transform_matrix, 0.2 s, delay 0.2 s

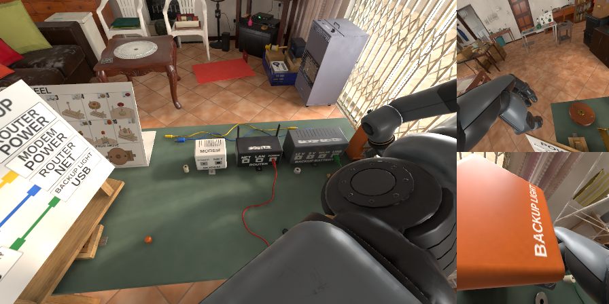R 160 -712 33, 11 0 -99, -84 -53 -9, 0, tips 15 36 108, 24 49 109, 6 44 68, -13 42 61. L 460 401 498, 26 -13 -96, -18 -98 9, 30, tips 17 -23 123, 26 -70 124, 6 -70 124, -15 -70 121. Base. Head -35 50. Camera 113 -45 614, 53 -37 -77, -57 -82 0
right matrix: 0.531 -0.840 0.112 0.160 -0.845 -0.535 -0.002 -0.712 0.062 -0.094 -0.994 0.033; gripper: 0.000; thumb: 0.015 0.036 0.108; index: 0.024 0.049 0.109; middle: 0.006 0.044 0.068; ring: -0.013 0.042 0.061
left matrix: 0.948 -0.181 0.263 0.460 -0.150 -0.980 -0.133 0.401 0.282 0.086 -0.956 0.498; gripper: 0.030; thumb: 0.017 -0.023 0.123; index: 0.026 -0.070 0.124; middle: 0.006 -0.070 0.124; ring: -0.015 -0.070 0.121
base: 0.000 0.000 0.000
head: -0.611 0.874

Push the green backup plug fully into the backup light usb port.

right matrix: 0.531 -0.840 0.112 0.166 -0.845 -0.535 -0.002 -0.714 0.062 -0.094 -0.994 0.034; thumb: 0.018 0.047 0.103; index: 0.023 0.039 0.102; middle: 0.006 0.045 0.065; ring: -0.013 0.042 0.058
left matrix: 0.948 -0.181 0.263 0.459 -0.150 -0.980 -0.133 0.402 0.282 0.087 -0.955 0.498; gripper: 0.031; middle: 0.006 -0.069 0.125
head: -0.608 0.872
